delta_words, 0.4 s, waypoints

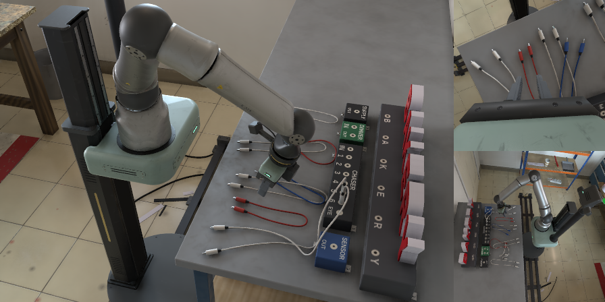R 67 838 846, -26 95 18, 56 0 83, 30. Base. Camera 1764, -2 65 76, 100 4 0

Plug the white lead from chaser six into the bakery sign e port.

R left 54 down 21 near 32 tipaway 7 ccw 7 tipleft 13 B500500500
